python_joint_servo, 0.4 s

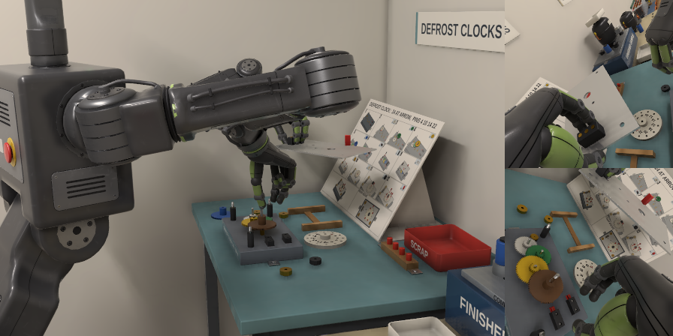R joints 102 33 -110 124 -129 68 -91, 438 -55 129, 1 0 -100, 97 25 1, 31, tips 15 24 124, 24 70 126, 6 70 125, -10 40 66, -21 39 60. L joints 71 20 -37 50 95 -84 -61, 621 99 209, 4 -34 -94, -15 93 -34, 26, tips 16 -25 124, 24 -66 126, 6 -66 126, -11 -43 56, -22 -42 51. Torso joints 438. Base. Camera -305 -1091 514, 54 80 -24, 82 -57 -3
right.servo_j([1.780, 0.578, -1.917, 2.172, -2.247, 1.187, -1.591])
right.gripper.move(0.031)
right.move_thumb(0.015, 0.024, 0.124)
right.move_index(0.024, 0.070, 0.126)
right.move_middle(0.006, 0.070, 0.125)
right.move_ring(-0.010, 0.040, 0.066)
right.move_little(-0.021, 0.039, 0.060)
left.servo_j([1.242, 0.344, -0.641, 0.875, 1.663, -1.463, -1.060])
left.gripper.move(0.026)
left.move_thumb(0.016, -0.025, 0.124)
left.move_index(0.024, -0.066, 0.126)
left.move_middle(0.006, -0.066, 0.126)
left.move_ring(-0.011, -0.043, 0.056)
left.move_little(-0.022, -0.042, 0.051)
torso.move(0.438)
base.move(0.000, 0.000, 0.000)

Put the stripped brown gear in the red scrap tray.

right.servo_j([1.741, 0.330, -1.858, 1.991, -2.184, 1.373, -1.369])
right.move_thumb(0.015, 0.023, 0.124)
right.move_index(0.024, 0.070, 0.125)
right.move_ring(-0.010, 0.041, 0.066)
left.servo_j([1.239, 0.345, -0.638, 0.879, 1.667, -1.461, -1.060])
left.gripper.move(0.011)
left.move_thumb(0.018, -0.050, 0.116)
left.move_index(0.022, -0.051, 0.122)
left.move_middle(0.006, -0.053, 0.120)
